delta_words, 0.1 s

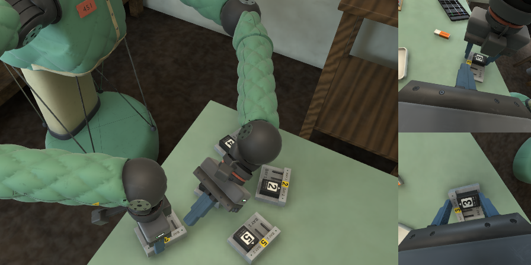R -91 763 326, 0 100 0, -50 0 86, 62. L -7 713 338, -63 59 -50, -62 0 78, 0. Camera 795, 1 78 62, 100 -1 0

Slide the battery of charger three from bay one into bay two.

R right 0 open 11 L right 0 tipaway 0
